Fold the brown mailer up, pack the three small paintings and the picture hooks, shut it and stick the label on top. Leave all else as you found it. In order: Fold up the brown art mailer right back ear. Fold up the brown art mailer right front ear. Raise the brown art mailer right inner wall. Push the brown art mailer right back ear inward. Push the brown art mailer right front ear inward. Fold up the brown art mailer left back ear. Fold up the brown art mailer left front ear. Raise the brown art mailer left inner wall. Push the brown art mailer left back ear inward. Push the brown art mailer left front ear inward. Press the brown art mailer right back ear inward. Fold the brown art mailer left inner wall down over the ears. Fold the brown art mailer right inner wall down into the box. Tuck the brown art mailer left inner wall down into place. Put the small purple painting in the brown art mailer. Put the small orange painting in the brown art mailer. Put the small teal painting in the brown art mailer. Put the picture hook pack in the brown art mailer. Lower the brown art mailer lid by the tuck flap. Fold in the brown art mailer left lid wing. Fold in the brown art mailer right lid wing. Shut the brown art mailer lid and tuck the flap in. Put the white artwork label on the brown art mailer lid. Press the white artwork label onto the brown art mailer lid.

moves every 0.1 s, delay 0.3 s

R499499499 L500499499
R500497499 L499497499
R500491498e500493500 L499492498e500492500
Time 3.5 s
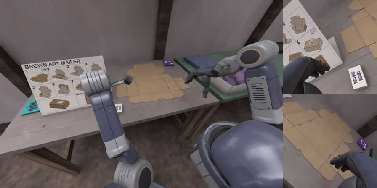C543 R566579347500600500458500591096t515488623i521606624m504606625r487607622l472604602e609584282 L458593335500600500542500409096t515512623i521394624m504394625r487393622l472396602e493596263 E475543

R499484498e500485499 L500484498e500484499
R499477498e500479500 L500477498e500478500
R500473498e500475502 L499473499e500476502
R499473499e500476502 L499474499e500476502
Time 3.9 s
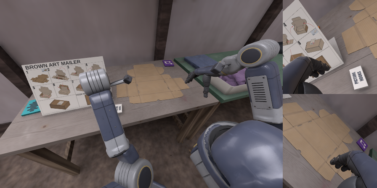C543 R566578347500600500458500591096t515488623i521606624m504606625r487607622l472604602e609584282 L458593335500600500542500409096t515512623i521394624m504394625r487393622l472396602e493597263 E475543

R499476499e500477501 L500477499e500477500
R499478499e500479500 L500478499e500479500
R500479499e500480500 L500479499e500479500
R500479498e500480500 L499479498e500479500
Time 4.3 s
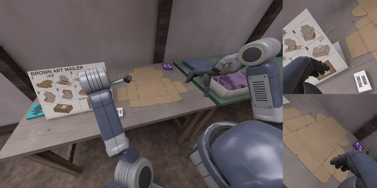C543 R566577347500600500458500591096t515488623i521606624m504606625r487607622l472604602e610584283 L458591335500600500542500409096t515512623i521394624m504394625r487393622l472396602e493596264 E475543

R499479498e500480500 L499479498e500480500
R499481498e500482499 L500482499e500482499
R499487499e499487497 L500487499e500485497
hold
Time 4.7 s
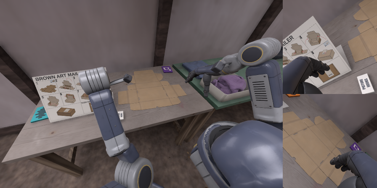C543 R566577347500600500458500591096t515488623i521606624m504606625r487607622l472604602e610584283 L458591335500600500542500409096t515512623i521394624m504394625r487393622l472396602e493596264 E475543

hold
hold
R500498499
hold
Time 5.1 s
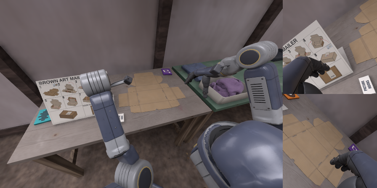C543 R566579347500600500458500591096t515488623i521606624m504606625r487607622l472604602e609584282 L458593335500600500542500409096t515512623i521394624m504394625r487393622l472396602e493596263 E475543

hold
L499498499501500500500
L498496501502500499500
L496492504503500499500e494500506
L495489506505500498500e490501509
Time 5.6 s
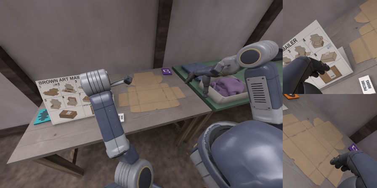C543 R566579347500600500458500591096t515488623i521606624m504606625r487607622l472604602e609584282 L458593335500600500542500409096t515512623i521394624m504394625r487393622l472396602e493596263 E475543

L494486508507501498500e488502510
L493482510508501498500e486501511
L491479512509501498500e483501513
L491476512511501497500e479502515
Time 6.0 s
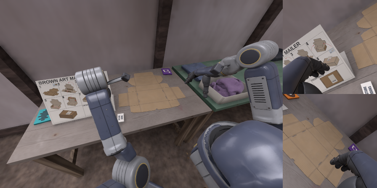C543 R566579347500600500458500591096t515488623i521606624m504606625r487607622l472604602e609584282 L457589337502600506542504409096t515512623i521394624m504394625r487393622l472396602e491596265 E475543

L490474512512502497500e475503516
L490472512512503498500e473502516
L490471511512504499500e470501515
L490471509512505499500e466502515
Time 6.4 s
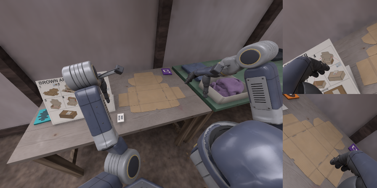C543 R566579347500600500458500591096t515488623i521606624m504606625r487607622l472604602e609584282 L454580344505598520541516410096t515512623i521394624m504394625r487393622l472396602e484597271 E475543

L491472507511506500500e462502514
L493474505510507500500e459502512
L495478503509508501500e456502509
L496483500508509502500e454503506
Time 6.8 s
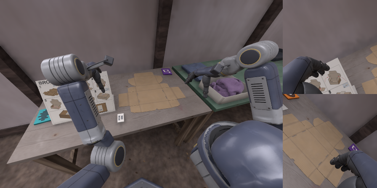C543 R566579347500600500458500591096t515488623i521606624m504606625r487607622l472604602e609584282 L450567350508593536535531412096t515512623i521394624m504394625r487393622l472396602e470597277 E475543

L495487497506510504500e452502503
L493490495505511507500e450500499
L489492494504512510500e449498496
L486494492504513514500e449497493
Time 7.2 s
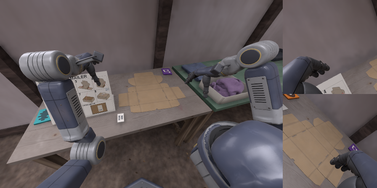C543 R566579347500600500458500591096t515488623i521606624m504606625r487607622l472604602e610584282 L448559351510588546523543413096t515512623i521394624m504394625r487393622l472396602e452598282 E475543

L484497490504514516500e449495489
L483502488502514517500e449495484
L483508486500514517500e450494479
L483513484498514517500e452493475
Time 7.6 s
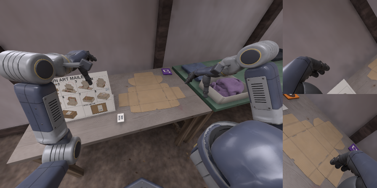C543 R566579347500600500458500591096t515488623i521606624m504606625r487607622l472604602e610584282 L444556350505587549502549413096t515512623i521394624m504394625r487393622l472396602e430597280 E475543

L483519482496513515500e455493471
L483524479494513513500e458494468
L483527477492512511500e461493465
L482530475491512509500e465493462
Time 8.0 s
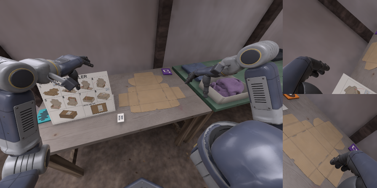C543 R566579347500600500458500591096t515488623i521606624m504606625r487607622l472604602e610584282 L435561343490586549467544416096t515512623i521394624m504394625r487393622l472396602e408595271 E475543

L483531473490511506500e469493460
L484532471490510504500e473494459
L485531469489509502500e477493459
L486530468489509500500e482493460
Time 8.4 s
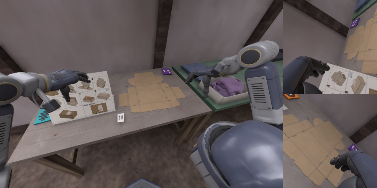C543 R566579347500600500458500591096t515488623i521606624m504606625r487607622l472604602e610584282 L428573333484590541446527420096t515512623i521394624m504394625r487393622l472396602e391592256 E475543

L488528468490508498500e485494459
L490526469491506497500e489494462
L492523470491505496500e491494464
L494520471492504495500e494494467
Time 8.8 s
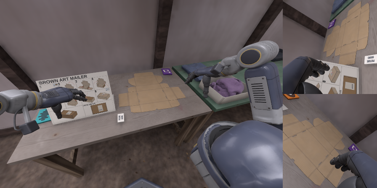C543 R566579347500600500458500591096t515488623i521606624m504606625r487607622l472604602e610584282 L422587320487595528435513425096t515512623i521394624m504394625r487393622l472396602e381590238 E475543

L496517472493503495500e496495470
L497514475494503494500e498496473
L498512478495502494500e499495475
L498510481495501495500e500496480
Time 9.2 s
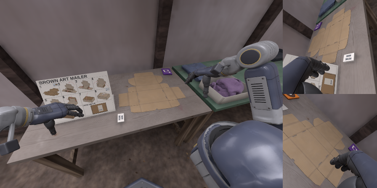C543 R566579347500600500458500591096t515488623i521606624m504606625r487607622l472604602e610584282 L419597307495598517431509428096t515512623i521394624m504394625r487393622l472396602e377587221 E475543

L499507484496501495500e501498484
L500505487497501496500e501499488
L500504491498500497500e500497491
L500502494
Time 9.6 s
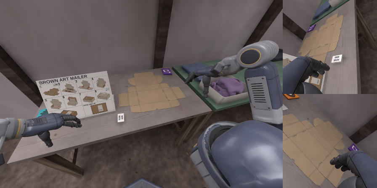C543 R566579347500600500458500591096t515488623i521606624m504606625r487607622l472604602e610584282 L418603298503599510429509430096t515512623i521394624m504394625r487393622l472396602e376586210 E475543

hold
hold
hold
hold
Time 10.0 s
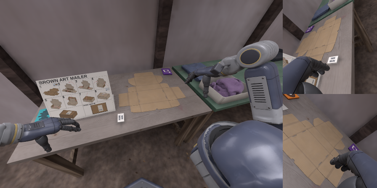C543 R566579347500600500458500591096t515488623i521606624m504606625r487607622l472604602e610584282 L419604295507599507430510430096t515512623i521394624m504394625r487393622l472396602e377585206 E475543

L500499498
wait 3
R496501499500498500500
R482507502500489499500e497501508
R457517505500476499500e493503517
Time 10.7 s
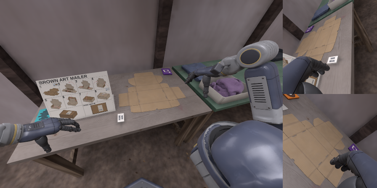C543 R566579347500600500458500591096t515488623i521606624m504606625r487607622l472604602e610584282 L419604294507599507430510430096t515512623i521394624m504394625r487393622l472396602e377585206 E475543

R432527504500463500500e488505527
R414534496501453501500e483507533
R405536484502449503500e479508536
R408534471502450506500e476508534
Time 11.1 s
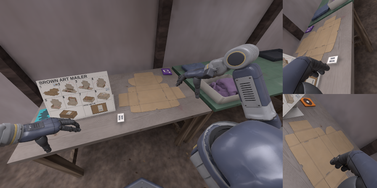C543 R553584349501600500437501578096t515488623i521606624m504606625r487607622l472604602e608585286 L419604294507599507430510430096t515512623i521394624m504394625r487393622l472396602e377585206 E475543

R423529464501457508500e477508528
R444522467501468508500e482506520
R468512477501482505500e489504511
R488504489500493503500e495502504
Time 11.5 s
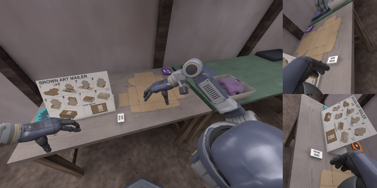C543 R515600340496600500401496515096t515488623i521606624m504606625r487607622l472604602e600587301 L419604294507599507430510430096t515512623i521394624m504394625r487393622l472396602e377585205 E475543

hold
R501500500
hold
E502500
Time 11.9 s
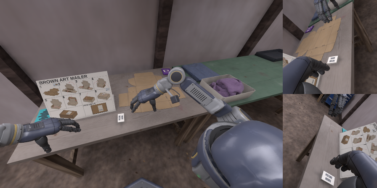C543 R502604333490599499401490491096t515488623i521606624m504606625r487607622l472604602e595589307 L419604294507599507430510430096t515512623i521394624m504394625r487393622l472396602e377585205 E475543

E519504
E546509
E574515
E586517
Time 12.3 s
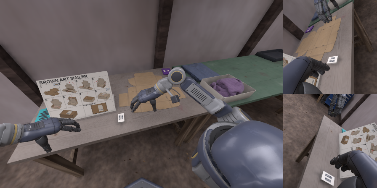C543 R503604333489599499401489492096t515488623i521606624m504606625r487607622l472604602e595589306 L419604295507599507429510430096t515512623i521394624m504394625r487393622l472396602e377585206 E476543

E577515
E550510
hold
hold
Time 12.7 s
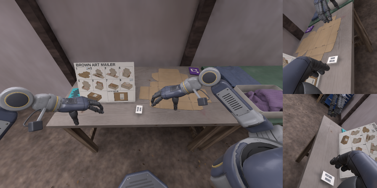C546 R533603328490599502403489522096t515488623i521606624m504606625r487607622l472604602e613588275 L442603316509599505412510454096t515512623i521394624m504394625r487393622l472396602e376584244 E493547

hold
hold
hold
hold
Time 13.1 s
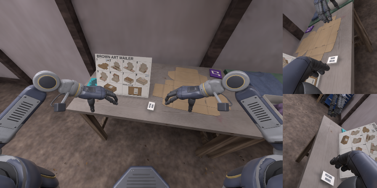C548 R545602323490599503406489534096t515488623i521606624m504606625r487607622l472604602e618587261 L453602323509599504407510465096t515512623i521394624m504394625r487393622l472396602e378583259 E500548

B501499499
B506496496
B515489490
B525482483
B533475476
B540469471
